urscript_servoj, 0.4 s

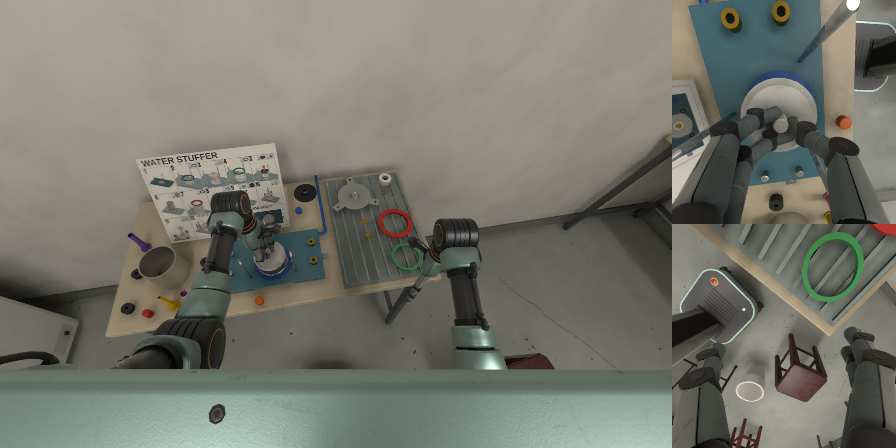R joints -2 2 103 2 -101 40, 407 -247 932, 0 0 -100, 77 -64 0, 126, tips 0 -75 145, 12 73 147, -12 74 147. L joints 16 2 75 10 -93 -1, 500 212 901, -3 -16 -99, -100 1 3, 0, tips 0 10 145, 12 -11 146, -12 6 140. Torso joints 906. Base. Head 0 57. Camera 123 0 1654, 54 0 -84, 0 -100 0
servoj([-0.0304, 0.0333, 1.7994, 0.0343, -1.7688, 0.7033]) # right
rq_move(0) # right
set_thumb([0.000, -0.075, 0.145]) # right
set_index([0.012, 0.073, 0.147]) # right
set_middle([-0.012, 0.074, 0.147]) # right
servoj([0.2856, 0.0267, 1.3066, 0.1829, -1.6225, -0.0092]) # left
rq_move(255) # left
set_thumb([0.000, 0.010, 0.145]) # left
set_index([0.012, -0.011, 0.146]) # left
set_middle([-0.012, 0.006, 0.140]) # left
set_torso([0.906])
set_base([0.000, 0.000, 0.0000])
set_head([0.0007, 1.0010])

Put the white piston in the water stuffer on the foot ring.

set_thumb([0.000, -0.075, 0.146]) # right
set_middle([-0.012, 0.073, 0.147]) # right
servoj([0.2778, 0.0189, 1.3181, 0.1667, -1.6264, -0.0065]) # left
set_thumb([0.000, -0.006, 0.136]) # left
set_index([0.012, 0.015, 0.131]) # left
set_middle([-0.012, 0.009, 0.138]) # left
set_base([0.000, 0.000, -0.0001])
